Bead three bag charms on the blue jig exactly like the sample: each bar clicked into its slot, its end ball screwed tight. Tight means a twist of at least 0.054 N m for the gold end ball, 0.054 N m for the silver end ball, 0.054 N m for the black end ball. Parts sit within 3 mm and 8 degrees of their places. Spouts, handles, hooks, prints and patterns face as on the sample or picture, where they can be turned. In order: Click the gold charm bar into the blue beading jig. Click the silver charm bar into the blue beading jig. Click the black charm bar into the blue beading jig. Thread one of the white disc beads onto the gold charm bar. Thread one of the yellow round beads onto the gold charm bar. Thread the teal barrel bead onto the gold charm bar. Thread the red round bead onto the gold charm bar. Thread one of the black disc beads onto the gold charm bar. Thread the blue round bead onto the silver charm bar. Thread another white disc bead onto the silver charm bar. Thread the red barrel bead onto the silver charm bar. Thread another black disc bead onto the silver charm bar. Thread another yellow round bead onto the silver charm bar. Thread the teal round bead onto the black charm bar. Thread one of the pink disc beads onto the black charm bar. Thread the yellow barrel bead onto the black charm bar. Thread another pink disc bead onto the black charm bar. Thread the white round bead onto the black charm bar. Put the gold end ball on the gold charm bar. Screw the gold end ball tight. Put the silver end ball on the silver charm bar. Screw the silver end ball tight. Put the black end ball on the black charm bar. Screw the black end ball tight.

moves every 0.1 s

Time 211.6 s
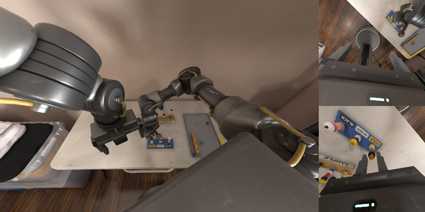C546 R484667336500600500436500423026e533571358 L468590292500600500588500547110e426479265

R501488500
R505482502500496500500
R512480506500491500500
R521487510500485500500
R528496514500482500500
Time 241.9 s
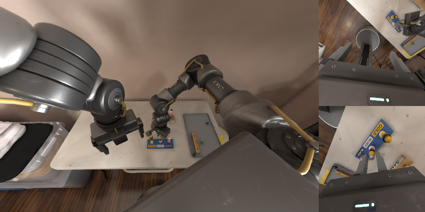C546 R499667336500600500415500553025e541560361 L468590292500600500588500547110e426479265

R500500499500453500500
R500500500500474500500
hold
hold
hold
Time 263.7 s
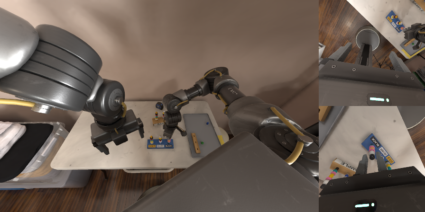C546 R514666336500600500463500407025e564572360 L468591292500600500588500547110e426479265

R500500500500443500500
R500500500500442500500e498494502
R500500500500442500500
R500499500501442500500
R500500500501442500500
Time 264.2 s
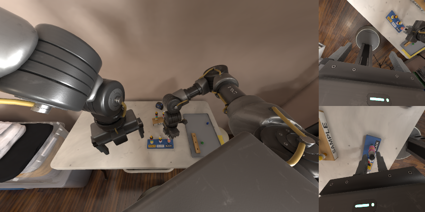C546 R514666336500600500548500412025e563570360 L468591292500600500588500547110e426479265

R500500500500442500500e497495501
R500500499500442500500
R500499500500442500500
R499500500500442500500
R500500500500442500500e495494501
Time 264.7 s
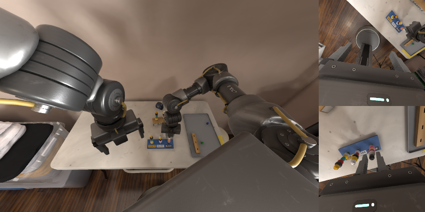C546 R514666336500600500600500491025e562568360 L468591292500600500588500547110e426479265

R500500500500442500500
R500499500500442500500
R500499500500442500500
R500500500500442500500
R500500500500442500500e497495501
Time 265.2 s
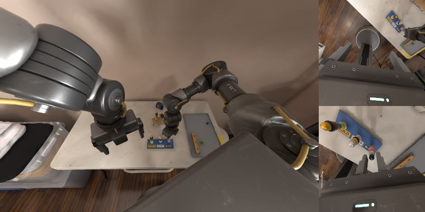C546 R514666336500600500555500584025e561566361 L468590292500600500588500547110e426479265

R500500500500442500500
R500500500500441500500
R500500499500442500500
R500500500500442500500e497493502
R500500500500442500500
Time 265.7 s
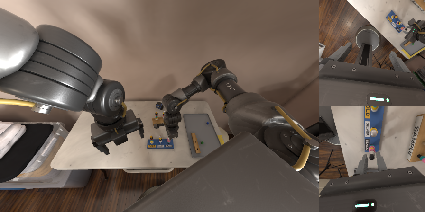C546 R514666336500600500461500592025e559564361 L468591292500600500588500547110e426479265

R500500500500442500500
R500499499500441500500
R500499500500442500500
R500500500500454500500e497495501
R500500500500475500500
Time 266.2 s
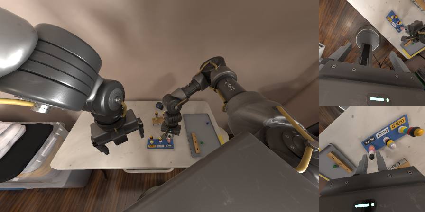C546 R514666336500600500403500523025e558562362 L468590292500600500588500547110e426479265

hold
hold
hold
R500500500500500500475
hold
hold
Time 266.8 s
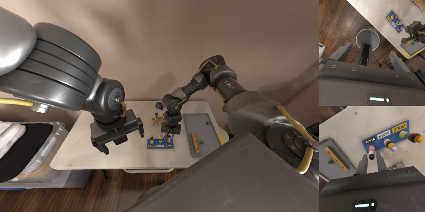C546 R514666336500600500401500516018e557561362 L468590292500600500588500547110e426479265

hold
hold
hold
R500500499500504500500
R500500499500522500500
R500500499500542500500
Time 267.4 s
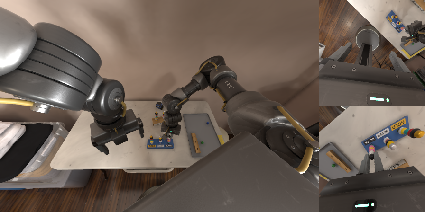C546 R514666336500600500403500525014e557561362 L468590292500600500588500547110e426479265

R500500500500555500500
R500500500500558500500e504503500
R500500500500558501500
R500500500500558501500
R499500500500558500500
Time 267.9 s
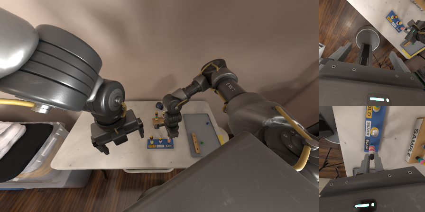C546 R514666336500600500475500597014e560564361 L468591292500600500588500547110e426479265

R499500500500558500500e501503500
R499500500500558500500
R499500500500558500500
R499500500500557500500
R500500500500558500500e502503499
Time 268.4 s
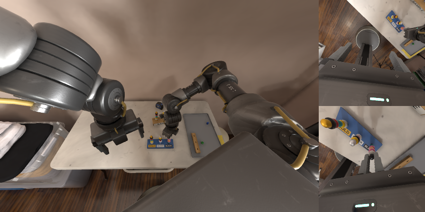C546 R514666336500600500566500575014e561566361 L468590292500600500588500547110e426479265

R500500500500558500500
R500500500500558500500
R500500501500558500500
R500500501500558500500e502503499
R500500501501559500500
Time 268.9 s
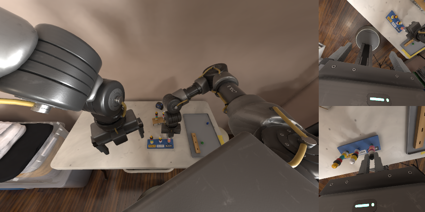C546 R514666336500600499599500486014e562568361 L468591292500600500588500547110e426479265

R500500501501559500500
R500500501500558500500e502503499
R500500501500557500500
R500500500500558500500
R500500500500558500500
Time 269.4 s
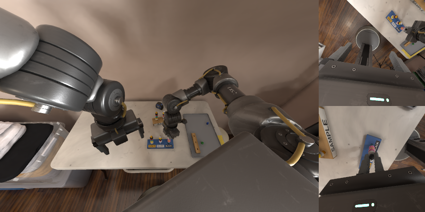C546 R514666336500600500552500415014e563570360 L468591292500600500588500547110e426479265

R500500500500559500500e501504499
R501500500500559500500
R501500500500558500500
R500500500500558500500e502503499
R500500500500558500500
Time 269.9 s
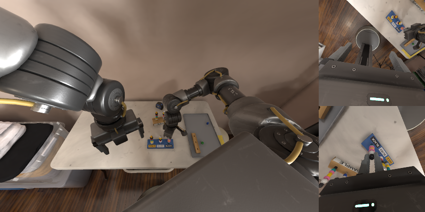C546 R514666336500600500448500414014e564572359 L468591292500600500588500547110e426479265

R500501500500555500500
R500500500500536500500
R500500500500516500500
hold
hold
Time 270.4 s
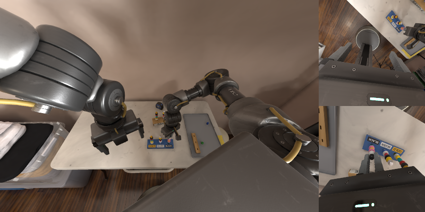C546 R514666336500600500418500443014e565574359 L468591292500600500588500547110e426479265

R500500500500500500511
hold
hold
R500500499
R500500499500496500500
R500500499500478500500e497496501
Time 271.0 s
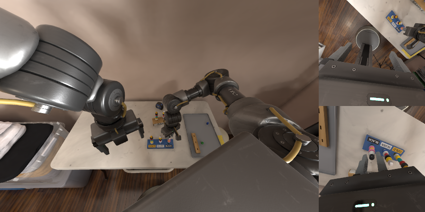C546 R514667336500600500419500442025e565574359 L468591292500600500588500547110e426479265

R500500500500458500500
R500500500500446500500
R500500500500442500500
R500500500501442500500e497495502
R500500500501442500500
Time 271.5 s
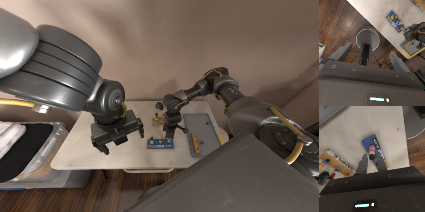C546 R514667336500600500480500402025e564572360 L468591292500600500588500547110e426480265

R500499500500442500500
R500499500500442500500
R500500500500442500500e497494501
R500500500500442500500
R500500500500442500500
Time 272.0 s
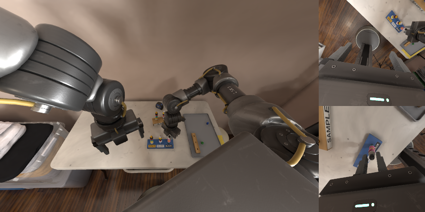C546 R514667336500600500577500436025e562569360 L468591292500600500588500547110e426479265

R500500500500442500500
R500500500501443500500
R500499500501442500500e496493502
R500500500500442500500
R500500500500442500500
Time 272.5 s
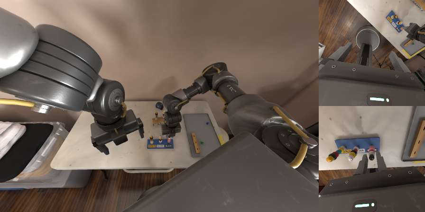C546 R514666336500600500596500528025e561567361 L468591292500600500588500547110e426479265

R500500499500441500500
R500500500500442500500
R500500500500442500500e495494501
R500500500500442500500
R500499500500442500500
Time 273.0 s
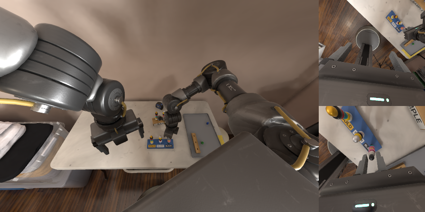C546 R514666336500600500539500592025e560565361 L468590292500600500588500547110e426479265

R500499500500442500500
R500499500500441500500e496496500
R500500500500442500500
R500500500500442500500e496494501
R500500499500442500500
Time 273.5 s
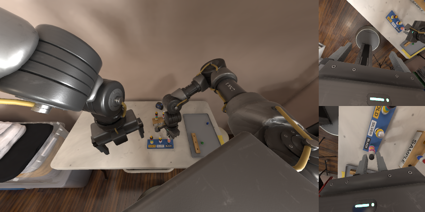C546 R514667336500600500437500578025e559563361 L468591292500600500588500547110e426479265

R500500499500442500500
R499500500500445500500
R500500500500464500500e497495501
R500500500500485500500
R500500500500497500500
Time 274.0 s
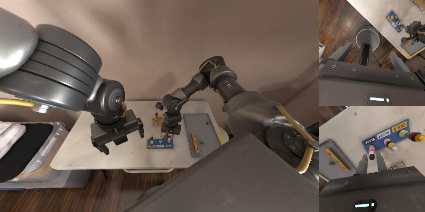C546 R514666336500600500402500518025e557561362 L468591292500600500588500547110e426479265

hold
hold
R500500500500501500475
hold
R500500499500500500500
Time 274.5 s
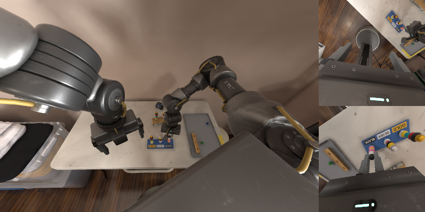C546 R514667336500600500402500518014e557561362 L468591292500600500588500547110e426479265

hold
hold
hold
R500499500500512500500
R500500500500533500500
R500500500500550500500
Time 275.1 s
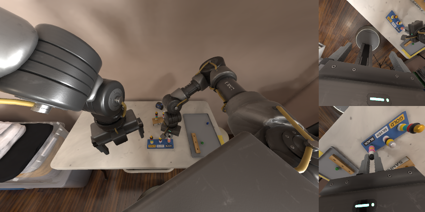C546 R514667336500600500410500544014e558562362 L468591292500600500588500547110e426479265

R500500499500556500500
R500500500500557500500e503503500
R500500500500557500500
R500500500500559500500
R499500500500559500500
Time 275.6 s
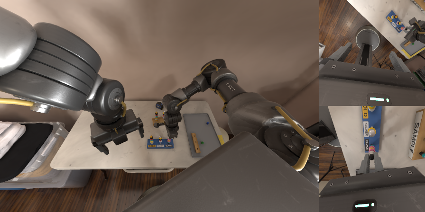C546 R514666336500600500486500599014e559564361 L468590292500600500588500547110e426479265

R499500500500558500500e503503500
R500500500500558501500
R499500500500558501500
R499500500500559500500e503503500
R500500500500559500500
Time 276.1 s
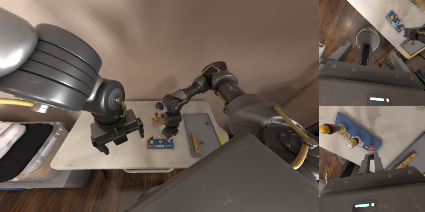C546 R514667336500600500568500574014e561567361 L468590292500600500588500547110e426479265

R500500500500558500500
R500500500500557500500
R500500500500559500500e500503499
R500500501500559500500
R500500501500559500500
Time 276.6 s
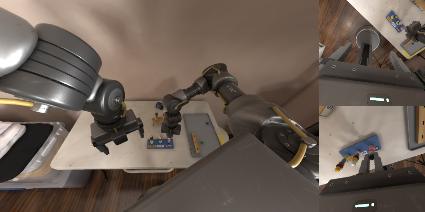C546 R514667336500600500599500484014e562568360 L468590292500600500588500547110e426479265

R500500501500558500500
R500500500500558500500e502504499
R500500500500558500500
R500500500500558500500
R500500500500558500500e502504499
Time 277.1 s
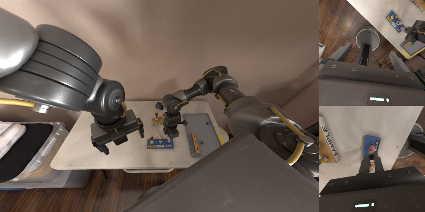C546 R514667336500600500533500405014e563571360 L468591292500600500588500547110e426479265

R500500500500558500500
R500500500500558500500
R500500500500558500500e503504499
R500500500500559500500
R500500500500559500500e501503499
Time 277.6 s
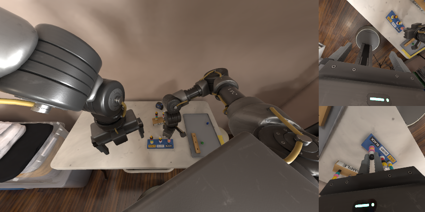C546 R514667336500600500447500415014e564573359 L468591292500600500588500547110e426479265

R500500500500547500500
R500500500500526500500
hold
hold
hold
R500500500501500500511
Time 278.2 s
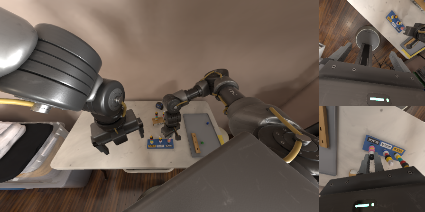C546 R514667336500600500417500444014e565574359 L468590292500600500588500547110e426479265

hold
R500500500500500500500
hold
R500500500500488500500
R500500499500467500500
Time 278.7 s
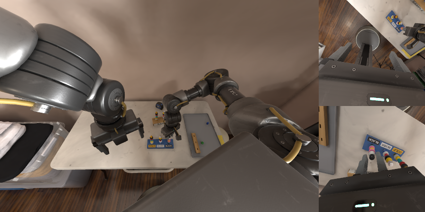C546 R514667336500600500419500441025e565574359 L468590292500600500588500547110e426479265

R500500499500450500500e497496501
R500500500500444500500
R500499500500442500500
R500499500500442500500e499494502
R500500500500441500500
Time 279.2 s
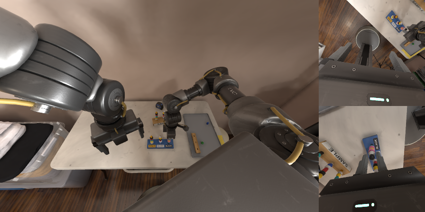C546 R514667336500600500508500400025e564572360 L468590292500600500588500547110e426479265

R500500500500443500500
R500500500500443500500e497495501
R500500500500443500500
R500500500501443500500
R500500500500442500500
